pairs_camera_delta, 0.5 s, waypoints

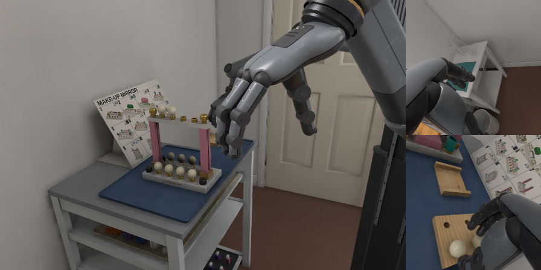R 83 -56 1364, 4 92 38, -95 16 -28, 42, tips 17 18 124, 26 76 125, 6 76 125, -13 40 66. L 84 -3 383, 4 92 38, 96 -14 24, 96, tips 17 13 122, 29 -106 123, 6 -107 125, -18 -107 121. Camera 1346, -4 -92 -38

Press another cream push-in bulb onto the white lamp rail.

R: position x=+1 y=+11 z=+5 rotation rx=+0.4 ry=+0.0 rz=-0.1 grip=+1 thumb thumb_x=+0 thumb_y=+0 thumb_z=+0 index index_x=+0 index_y=+0 index_z=+0 middle middle_x=+0 middle_y=+0 middle_z=+0 ring ring_x=+0 ring_y=+1 ring_z=-1 | L: position x=+0 y=+0 z=+0 rotation rx=+0.0 ry=-0.1 rz=+0.0
